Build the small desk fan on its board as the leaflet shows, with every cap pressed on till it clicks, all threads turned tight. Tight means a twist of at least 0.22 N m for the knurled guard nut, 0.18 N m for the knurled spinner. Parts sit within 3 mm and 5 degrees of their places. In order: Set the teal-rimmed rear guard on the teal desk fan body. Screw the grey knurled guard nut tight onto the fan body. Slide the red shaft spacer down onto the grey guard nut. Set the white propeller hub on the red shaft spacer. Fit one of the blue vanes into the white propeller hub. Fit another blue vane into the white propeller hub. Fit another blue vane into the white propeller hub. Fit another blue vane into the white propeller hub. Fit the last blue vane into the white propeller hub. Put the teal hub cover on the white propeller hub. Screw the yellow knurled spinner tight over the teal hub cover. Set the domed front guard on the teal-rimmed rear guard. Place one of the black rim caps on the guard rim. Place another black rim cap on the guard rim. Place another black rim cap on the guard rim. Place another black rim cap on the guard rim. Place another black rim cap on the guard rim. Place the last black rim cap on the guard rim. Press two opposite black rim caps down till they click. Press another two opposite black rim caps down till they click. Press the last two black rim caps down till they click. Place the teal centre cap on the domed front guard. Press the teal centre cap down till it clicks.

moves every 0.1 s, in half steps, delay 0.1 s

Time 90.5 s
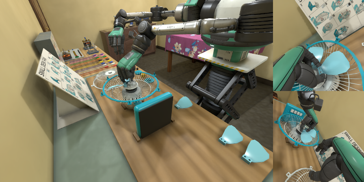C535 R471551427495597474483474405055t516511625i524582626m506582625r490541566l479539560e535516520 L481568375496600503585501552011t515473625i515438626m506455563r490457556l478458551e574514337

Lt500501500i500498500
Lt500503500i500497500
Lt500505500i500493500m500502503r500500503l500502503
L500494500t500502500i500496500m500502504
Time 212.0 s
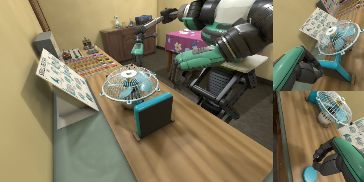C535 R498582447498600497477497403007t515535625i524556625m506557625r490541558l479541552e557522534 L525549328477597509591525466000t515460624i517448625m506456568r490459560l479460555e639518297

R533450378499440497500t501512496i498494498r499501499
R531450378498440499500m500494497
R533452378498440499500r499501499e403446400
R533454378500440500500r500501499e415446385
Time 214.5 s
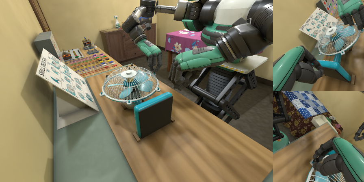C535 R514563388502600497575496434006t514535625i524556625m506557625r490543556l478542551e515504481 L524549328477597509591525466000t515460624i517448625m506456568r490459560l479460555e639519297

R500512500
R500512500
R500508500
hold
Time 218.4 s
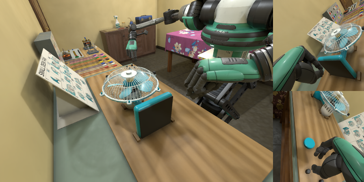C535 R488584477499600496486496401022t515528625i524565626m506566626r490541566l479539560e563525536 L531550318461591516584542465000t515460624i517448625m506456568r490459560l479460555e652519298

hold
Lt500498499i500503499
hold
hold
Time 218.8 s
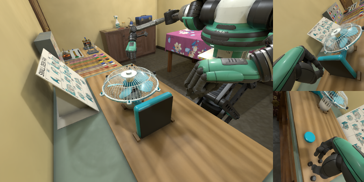C535 R487586481499600497482497402022t515528625i524565626m506566626r490541566l479539560e564525537 L531550317461591516584542465000t515460623i517448625m506456568r490459560l479460555e652519298

hold
hold
L500498500
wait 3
R496524500
R494548499
R495558502
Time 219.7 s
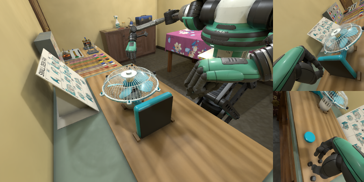C535 R487588480499600497482497402022t515528625i524565626m506566626r490541566l479539560e563525536 L531549317461591516584542465000t514460623i517448625m506456568r490459560l479460555e652519298

R497550501 Lt501497499
R500530500
hold
R502504501 L500500500t501497500
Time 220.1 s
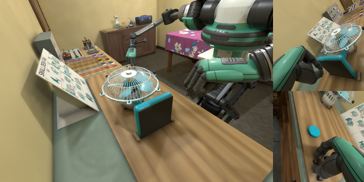C535 R486598481499600497482497402022t515528625i524565626m506566626r490541566l479539560e560524535 L531550317461591516584542465000t515460623i517448625m506456568r490459560l479460555e652519298

R500504500498500499500
hold
Rt500501500
R502504501t500503500i500497500m500497500
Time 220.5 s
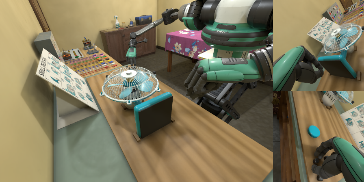C535 R486598480499600497482497402022t515528624i524565626m506566626r490541566l479539560e560524535 L531550317461591516584542465000t515460624i517448625m506456568r490459560l479460555e652519298

R502500501t500505500i500494500m500494500
R502494501t500506500
R502494501t500506500i500494500m500494500
Rt500505500i500494500m500494500
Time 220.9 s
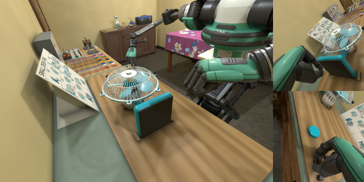C535 R486597481500600497482497402014t515531625i524560626m506561626r490541566l479539560e560524535 L531550318461591516584542465000t515460624i517448625m506456568r490459560l479460555e652519298

Ri500494500m500494500
Rt500503499i500498499m500498499
Rt501508498i499498499m500497498l500500499
Rt501513496i499497498m500496497r500500497l500500497
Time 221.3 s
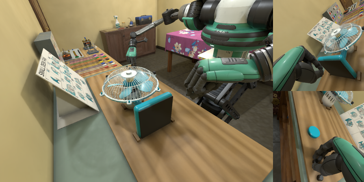C535 R486597481500600497482497402008t515533625i524556626m506557626r490541566l479539559e561524536 L531550317461591516584542465000t515460624i517448625m506456568r490459560l479460555e652519298

R501496498t501514495i498495498m500494497
R502482490i499494498r500500497l501500497
R507466475t501511496m499494497r500500497l501501498
R514454442l501501498
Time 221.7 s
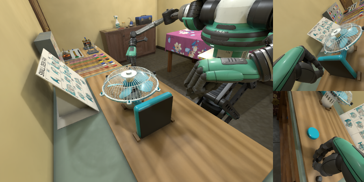C535 R486595479499600496482496402006t515535624i524556626m507557626r490541562l479540556e561524536 L530550318461591516584542465000t515460624i517448625m506456568r490459560l479460555e652519298

R519448412500502500500r500500497l500500498
R523446394
R526448388r500501497l500500498
R526450384
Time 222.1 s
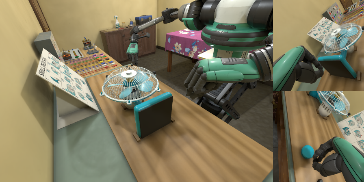C535 R490584461499600497481497402006t515535624i524556626m506557625r490541559l479540554e559522535 L531550317461591516584542465000t515460624i517448625m506456568r490459560l479460555e652519298

R526452384
R526452384i498494498r499501498l500501499
R526452384
R526452384
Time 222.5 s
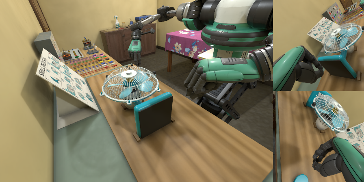C535 R496574438500600497482497402006t515535624i524556626m506557625r490542557l479541552e549518531 L531550318461591516584542465000t515460624i517448625m506456568r490459560l479460555e652519298

R526452384499502502500
R525452386t500510497i499495498m500495498r500501499l500501499e430462438
R527452385t500508498i499496498m500496498e433456431
R527450387r500501500e438454420
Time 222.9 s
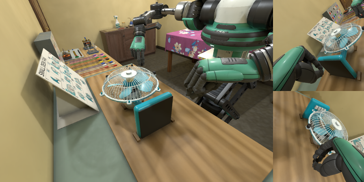C535 R501564414499600497481497402006t515535624i524556626m506557625r490543556l478542551e535512520 L530550317461591516584542465000t515460624i517448625m506456568r490459560l479460555e652519298

R527452385t501510497i499495498e442454411
R526450384e449452401
R526450384t501511496m500495498e459450399
R527454385t501512496e468456399
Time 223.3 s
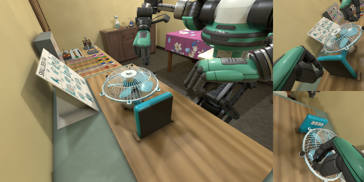C535 R506554390499600498481498402007t515535624i524556625m506557625r490543556l478542551e522502501 L530550317461591516584542465000t515460624i517448625m506456568r490459560l479460555e652520298

R528458383e476462391
R528478383e483472386
R526500384i498494498e489484391
R520538406e493500406
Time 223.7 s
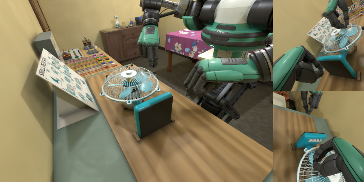C535 R511548369499600498481498402006t515535624i524556625m506557625r490543556l478542551e517493478 L531550318461591516584542465000t515460624i517448625m506456568r490459560l479460555e652520298

R515568434 Lt500498499
R508572468497502501500
R502554492
R496528503
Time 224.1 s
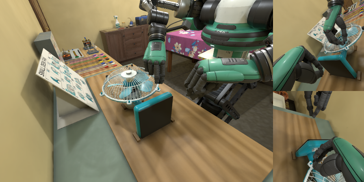C535 R515560354499600497480497402006t515535624i524556625m506557625r490543556l478542551e515495462 L531550317461591516584542465000t514460624i517448625m506456568r490459560l479460555e652519298

hold
Rt500508498i499496499m500496498
hold
hold
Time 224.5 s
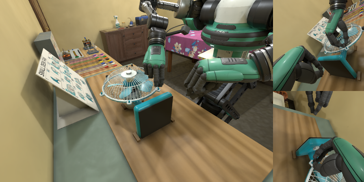C535 R515562354499600497480497402007t515535624i524556626m506557625r490543556l478542551e515497462 L531550317461591516584542465000t514460624i517448625m506456568r490459560l479460555e652519298

R499504502
R499510502499500497500 Lt501497499
R499512502
R499512502
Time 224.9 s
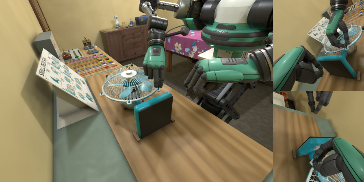C535 R515563354500600496480496402007t515535624i524556626m506557625r490543556l478542551e515498462 L531550317461591516584542465000t514460624i517448625m506456568r490459560l479460555e652519298

R500510500
R500512500
R500510500
hold
